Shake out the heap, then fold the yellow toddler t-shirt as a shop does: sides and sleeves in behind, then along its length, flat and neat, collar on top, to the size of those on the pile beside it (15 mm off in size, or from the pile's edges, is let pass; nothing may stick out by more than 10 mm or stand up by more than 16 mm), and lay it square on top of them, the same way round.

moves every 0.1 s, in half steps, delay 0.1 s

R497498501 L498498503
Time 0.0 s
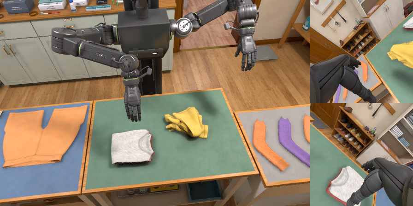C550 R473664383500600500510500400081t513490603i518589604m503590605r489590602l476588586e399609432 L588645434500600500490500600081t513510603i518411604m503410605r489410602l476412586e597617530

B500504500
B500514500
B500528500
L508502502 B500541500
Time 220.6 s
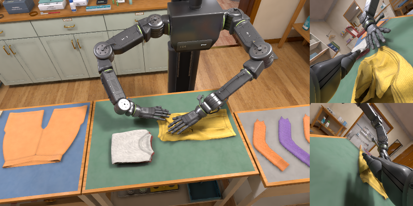C550 R489717409539592500592461501025t547587563i522620582m504629586r485621582l467602573e426650466 L524711390475596490588527539023t547413562i522380581m504374590r485378582l467397571e611640438

hold
R499504506e501510503
R497510510e500514504
R496514511500498500500l499501498e500516509
R496514511e501512503
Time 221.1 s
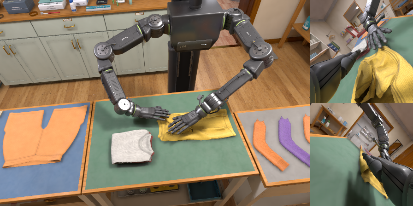C550 R489718410539592500592461501025t547587563i522620582m504629586r485621582l467602574e426651466 L524711390475596490588527539023t547413562i522380581m504374590r485378582l467397571e611640438

R498514512e502510501
R498516512e501510503
R498516512
R496516511
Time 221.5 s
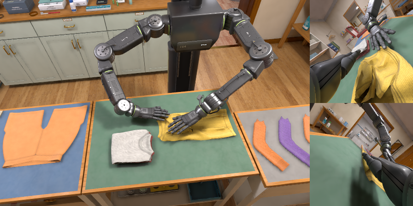C550 R488721412539592501592461501025t547587563i522620582m504629586r485621582l467601574e426653467 L524711390475596490588527539023t547413562i522380581m504374590r485378582l467397571e611640438

R497516510
R497514510
R501510507
hold
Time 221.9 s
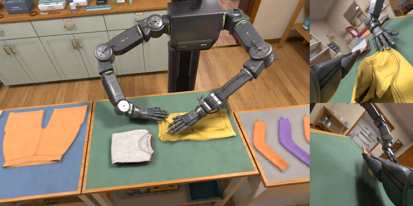C550 R487724413539592501592461501025t547587563i522620582m504629586r485621582l467601574e426654468 L524711390475596490588527539023t547413562i522380581m504374590r485378582l467397571e611640438

hold
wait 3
R501502503
R501506503e503512502
R501508503e503516502
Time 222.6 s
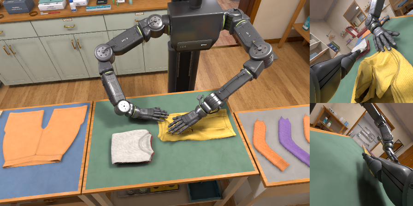C550 R487725413539592501592461501025t547587563i522620582m504629586r485621582l467601574e426654468 L524711390475596490588527539023t547413562i522380581m504374590r485378582l467397571e611640438

R501510503e504516500
R503510504e503514502
R503510504500502500500e504508497
R503510504e504508497
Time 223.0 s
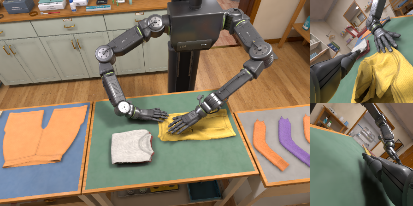C550 R487727413539592501592461501025t547587563i522620582m504629586r485621582l467601574e427657469 L524711390475596490588527539023t547413562i522380581m504374590r485378582l467397571e611640438

R501510503
R501508503
hold
Rr500500501
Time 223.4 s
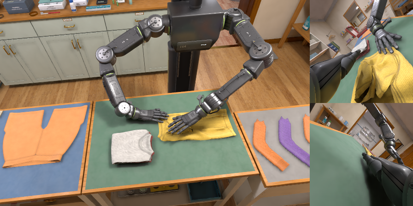C550 R487729414539592500592461501025t547587563i522620582m504630584r485622581l467601574e427658468 L524711390475596490588527539023t547413562i522380581m504374590r485378582l467397571e611640438

hold
Rm500498503
hold
R501502503r500498502
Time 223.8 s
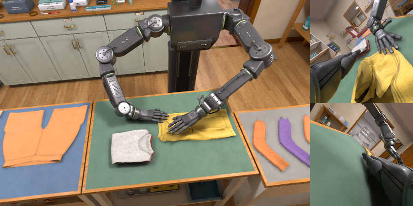C550 R487729414540592500592460501026t547587563i522620582m504630584r485623581l467601574e427658468 L524711390475596490588527539023t547413562i522380581m504374590r485378582l467397571e611640438

R503504504m500497503
R503506502500500504500
R502508501m500497504
Rm500496504l500502497
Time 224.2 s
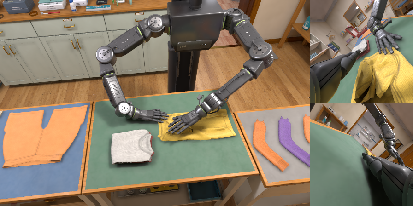C550 R487729414539592500592461501026t547587563i522620582m504631583r485623581l466602574e427658469 L524710390475596490588527539023t547413562i522380581m504374590r485378582l467397571e611640438

Rm500495505r500497503l500503496
Rm500495506
Rm500494507r500496504l500502496
Rr500496505l500502496
Rm500493508l500501497 L502500501
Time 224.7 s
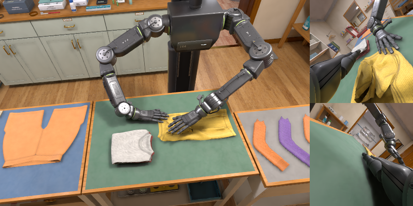C550 R487729414540592500592460501026t547587563i522620582m504631583r485623580l467603572e427658468 L524711390475596490588527539023t547413562i522380581m504374590r485378582l467397571e611640438

Rm500493508l500501499 L503508504
Rm500492508r500495505 L504522509
Rm500492508r500495505 L504530514497500501500
Rm500492508r500495506l499501499 L501534514
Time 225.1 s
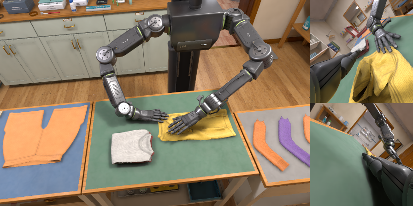C550 R487729414540592500592460501026t547587563i522620582m504630584r485622581l467604571e427658468 L524713391475596490588527539023t547413562i522380581m504374590r485378582l467397571e611641438

Rm500492509 L501536514
Rm500491509 L502536513
L503526511
Rm500491509
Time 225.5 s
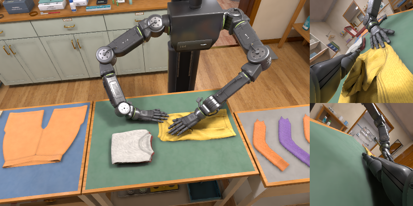C550 R487729414540592500592460501025t547587563i522620582m504630584r485622581l466604570e427658468 L524719393475596489588528538023t547413562i522380581m504374590r485378582l467397571e611644438

Rm500491510r500495505
R501506503
hold
Rm500490510r500495505
L502500501
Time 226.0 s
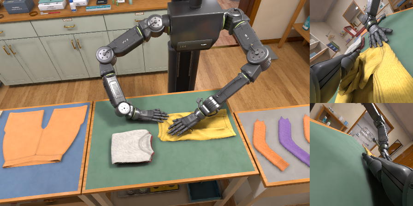C550 R487729414540592500592460501025t547587563i522620582m504630585r485622581l466604570e427658468 L524720393475596489588528538023t547413562i522380581m504374590r485378582l467397571e611645438

L502504501
Rm500490510 L502510501
Rr500495505 L499512502
L499514502
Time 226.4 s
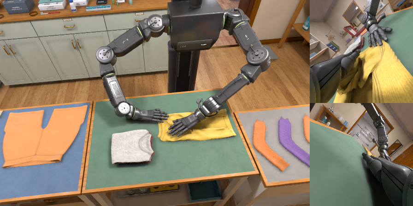C550 R487729414540592500592460501025t547587563i522620582m503629585r485622582l466604570e427658468 L524721393475596489588528538023t547413562i522380581m504374590r485378582l467397571e611646438

Rm500489510 L501514503
L502514501
Rr500495506 L502512501
L501512503
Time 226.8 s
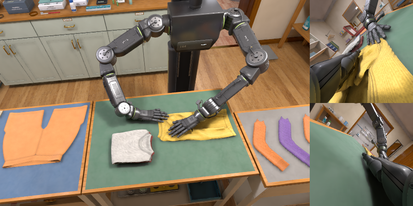C550 R487729414540592500592460501025t547587563i522620582m503629585r485621582l466604570e427658468 L524724393475596489588527538023t547413562i522380581m504374589r485378582l467397571e610649439

L501510503m500497496
Lm500500499
Rm501489511 Lm500497495
Rr501495505 Lm500496494
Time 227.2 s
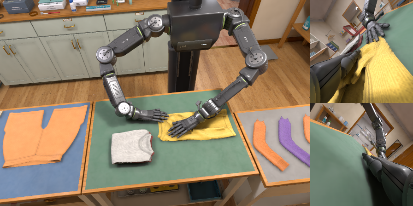C550 R487729414540592500592460501025t547587563i522620582m503629585r485622582l466604570e427658469 L524726393475596489588528538023t547413562i522380581m504374589r485378582l467397571e610651439

Lm499499497
Lm499499497
Lm499499496
L502500501
Rr500495504 L502504501m500498494
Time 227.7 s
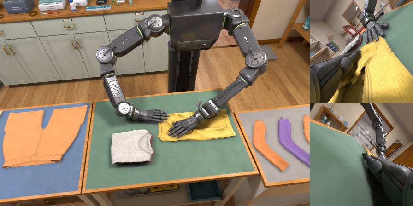C550 R487729414540592500592460501025t547587563i522620582m504629585r485622582l466604570e427658468 L524726393475596489588528538024t547413562i522380581m503372586r485378582l467397571e610652439

Lm501500500
hold
Rr500496505 Lm500501503
Rm500488511r500495506 Lm500502503
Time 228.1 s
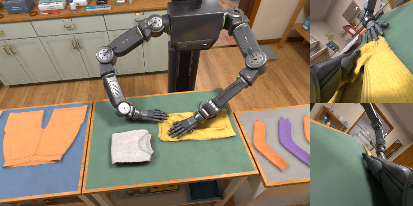C550 R487729414540592500592460501025t547587563i522620582m504629585r485621582l466604570e427658468 L524726393475596489588528538025t547413562i522380581m504371584r485378582l467397571e610652439

Rr500496505 Lm500501502
Rm500488512 Lm500500501
L500500500
L499500497
L499500493502500501500
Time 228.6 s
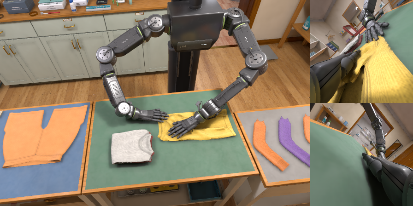C550 R487729414540591500591460501025t547587563i522620582m503629585r485621582l466604570e427658469 L524726393475596489588528538025t547413562i522380581m504371585r485378582l467397571e611653439

L500500491
L502500492
Rr501496504 L502500492
L500500491
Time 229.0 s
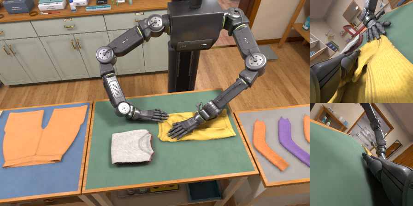C550 R487729414540591500591460501025t547587563i522620582m503629586r485621582l466604570e427658469 L524726392474596489588528538025t547413562i522380581m504371586r485378582l467397571e611656440

Rm501487511 L500500491
L501500489
L500500491
L500498491
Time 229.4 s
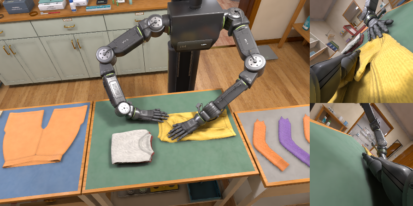C550 R487729414540591500591460501025t547587563i522620582m504629585r485621582l466604570e427658468 L524726390474596490588528538025t547413562i522380581m504371586r485378582l467397571e610658441

Rr500497504 L500498491m499501500
L499500493
hold
Rm500488512
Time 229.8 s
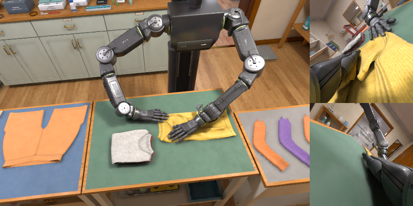C550 R487729414540592500592460501025t547587563i522620582m504629585r485622582l466604570e427658468 L524726388474596489588528538025t547413562i522380581m504372586r485378582l467397571e610659441

Rr500497503
hold
Lm499500501
Rm500487512
hold
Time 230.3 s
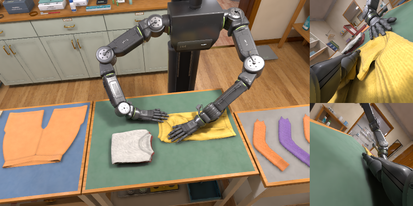C550 R487729414540592500592460501025t547587563i522620582m504629585r485622582l466604570e427658469 L524726388474596489588528538025t547413562i522380581m503371585r485378582l467397571e610660441

Rr500496503 L500500500
Lm500501501
L500500500
Rr501497504
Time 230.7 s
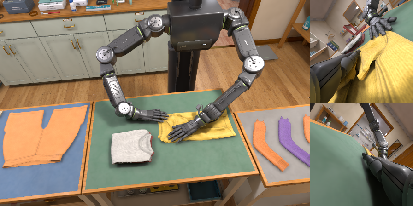C550 R487729414540592500591460501025t547587563i522620582m503629585r485621582l466604570e427658468 L524726388474596489588528538025t547413562i522380581m504371585r485378582l467397571e609660441

Rr501496504
Rr501497504
hold
L502488501
L503470499m500501501
L504454500499498497500e507446488
L507448499e506436485
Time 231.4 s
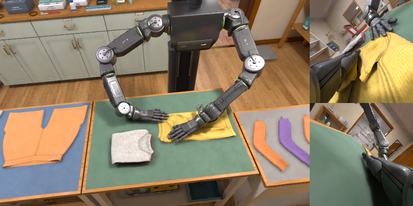C550 R487729414540591500591460501025t547587563i522620582m504629585r485621582l466604570e427658468 L524725388474596489588528538025t547413562i522380581m503372586r485378582l467397571e610658441

L511446501m500499499
Rr500497503 L514446503
L519446506
L521448507
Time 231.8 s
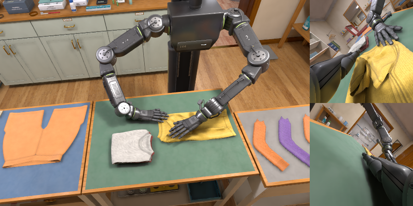C550 R487729414540591500591460501025t547587563i522620582m504629585r485621582l466604570e427658469 L525716387475596488588527539025t547413562i522380581m503371586r485378582l467397571e612647439

Rm500487512 L519460506
L511476504
hold
Rr500498503
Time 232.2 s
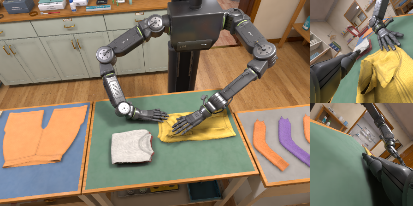C550 R487729414540591500591460501025t547587563i522620582m504629586r485621582l466604570e427658469 L529708388475596489588527539025t547413562i522380581m503371586r485378582l467397571e616641439

hold
hold
hold
L514510503499500506500
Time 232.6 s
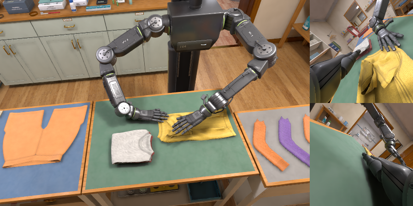C550 R487729414540591500591460501025t547587563i522620582m504629585r485622582l466604570e427658469 L529708388475596489588527539025t547413562i522380581m503371586r485378582l467397571e616641439

Rr500498502 L524520506497502510500
L532530509496502511500
L531532510495500513500
Rr500497502 L526532510495500513500
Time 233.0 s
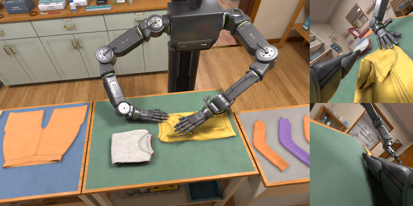C550 R487729414540591500591460501025t547587563i522620582m504629585r485622582l466604570e427658469 L531711389471595488587531538025t547413562i522380581m503371586r485378582l467397571e620647441

Rm500486512 L521532512495500513500
L516534513494500510500
L511534513496500507500
Rr501497503 L507534513
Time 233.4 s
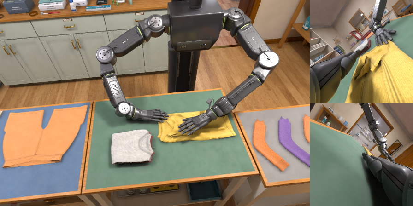C550 R487729414540592500592460501025t547587563i522620582m504629585r485621581l466604570e427658469 L535716390464592485584539537025t547413562i522380581m503371586r485378582l467397571e626659446

Rr501497504 L504536514499500502500
L503536515
Rr500498503 L503536515
L502524513
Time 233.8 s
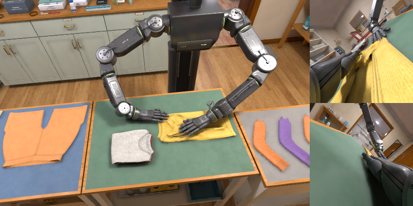C550 R487729414540592500592460501025t547587563i522620582m504629585r485621582l466604570e427658468 L536723393463591484584541536025t547413562i522380581m503371586r485378582l467397571e627665449

L501512507
Rm501487513
hold
hold
